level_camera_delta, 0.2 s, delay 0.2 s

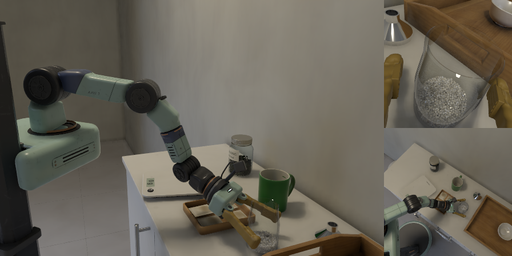R 159 389 590, 76 38 -53, -58 0 -82, 100. Camera 439, 0 27 96, 100 -1 0

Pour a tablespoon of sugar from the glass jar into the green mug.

R500500500499500500460
